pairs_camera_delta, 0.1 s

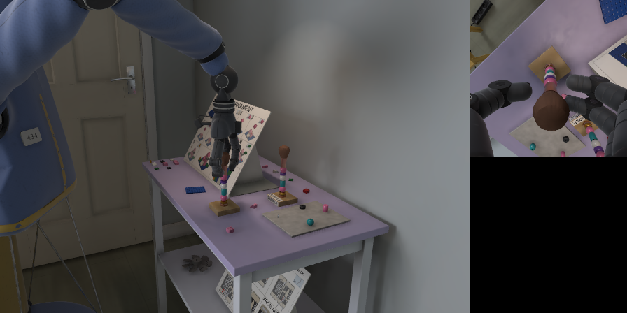R -33 46 1148, -1 95 30, 28 -28 92, 41, tips 0 -33 158, 15 31 161, -15 31 160. Base. Camera 508, 0 -95 -30

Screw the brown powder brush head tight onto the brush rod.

position x=+0 y=-5 z=-2 grip=+1 thumb thumb_x=+0 thumb_y=+0 thumb_z=+0 index index_x=+0 index_y=+0 index_z=+0 middle middle_x=+0 middle_y=+0 middle_z=+0
